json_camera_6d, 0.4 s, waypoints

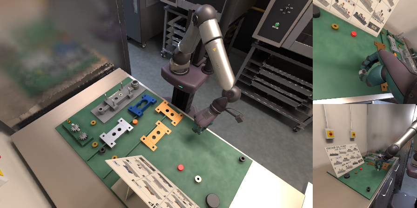R 222 134 840, -2 61 79, -89 35 -29, 10, tips 14 34 124, 23 58 125, 6 60 125, -10 41 57, -21 40 52. Base. Camera 817, 2 -61 -79
{"arm": {"position": [0.222, 0.134, 0.840], "rotation": [0.456, 0.709, -0.538, -0.890, 0.350, -0.294], "gripper": 0.010, "thumb": [0.014, 0.034, 0.124], "index": [0.023, 0.058, 0.125], "middle": [0.006, 0.060, 0.125], "ring": [-0.010, 0.041, 0.057], "little": [-0.021, 0.040, 0.052]}, "base": [0.000, 0.000, 0.000]}

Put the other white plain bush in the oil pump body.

{"arm": {"position": [0.102, 0.079, 0.863], "rotation": [0.199, 0.781, -0.592, -0.980, 0.143, -0.141], "gripper": 0.000, "thumb": [0.015, 0.040, 0.122], "index": [0.023, 0.054, 0.124], "middle": [0.006, 0.056, 0.123], "ring": [-0.010, 0.043, 0.056], "little": [-0.021, 0.041, 0.052]}, "base": [0.000, 0.000, 0.000]}
